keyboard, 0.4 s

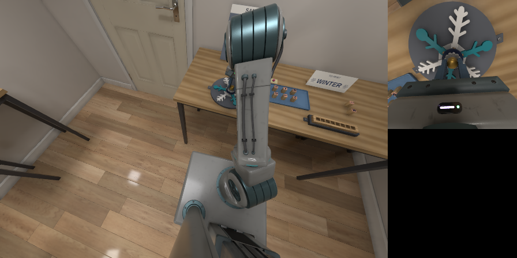R 223 555 558, 1 100 0, -81 1 59, 26. Base. Head 14 63. Camera 1407, 0 89 45, 100 0 0

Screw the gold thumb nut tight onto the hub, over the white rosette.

> a1 f2 s1 e26 x26
